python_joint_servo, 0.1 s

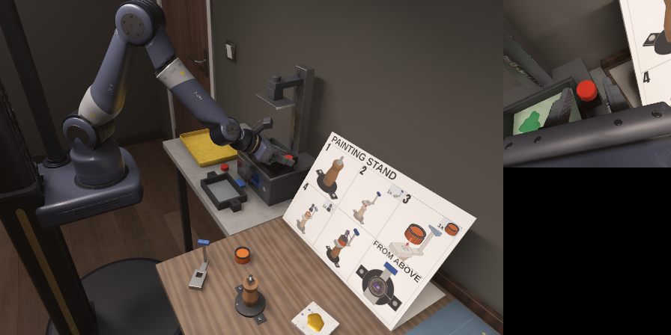R joints 38 40 99 -59 -27 41, 572 -288 158, 84 -16 -52, -19 -98 0, 48. Torso joints 534. Base. Camera 41 -1019 699, 41 73 -54, 88 -48 2
arm.servo_j([0.663, 0.702, 1.722, -1.034, -0.474, 0.721])
arm.gripper.move(0.048)
torso.move(0.534)
base.move(0.000, 0.000, 0.000)

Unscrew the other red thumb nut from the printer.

arm.servo_j([0.658, 0.709, 1.710, -1.030, -0.470, 0.721])
